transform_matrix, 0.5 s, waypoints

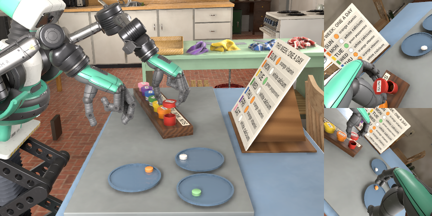R 433 -335 139, 0 0 -100, 97 26 0, 55, tips 15 11 124, 24 82 125, 7 82 125, -10 40 66, -21 39 60. L 567 -114 106, 0 0 -100, -99 17 0, 35, tips 15 -21 124, 23 -71 125, 6 -71 125, -10 -43 56, -22 -42 51. Base. Camera 592 -1100 434, -5 94 -33, 100 4 -3
right matrix: -0.258 0.966 -0.003 0.433 0.966 0.258 0.002 -0.335 0.002 -0.003 -1.000 0.139; gripper: 0.055; thumb: 0.015 0.011 0.124; index: 0.024 0.082 0.125; middle: 0.007 0.082 0.125; ring: -0.010 0.040 0.066; little: -0.021 0.039 0.060
left matrix: -0.165 -0.986 -0.002 0.567 -0.986 0.165 0.000 -0.114 0.000 0.002 -1.000 0.106; gripper: 0.035; thumb: 0.015 -0.021 0.124; index: 0.023 -0.071 0.125; middle: 0.006 -0.071 0.125; ring: -0.010 -0.043 0.056; little: -0.022 -0.042 0.051
base: 0.000 0.000 0.000

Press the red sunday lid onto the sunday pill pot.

right matrix: -0.258 0.966 -0.004 0.433 0.966 0.258 0.002 -0.335 0.003 -0.003 -1.000 0.139; index: 0.023 0.082 0.125; middle: 0.006 0.082 0.125
left matrix: -0.171 -0.985 -0.025 0.567 -0.974 0.173 -0.145 -0.117 0.147 -0.001 -0.989 0.089; gripper: 0.020; thumb: 0.016 -0.044 0.118; index: 0.022 -0.060 0.122; middle: 0.006 -0.061 0.121
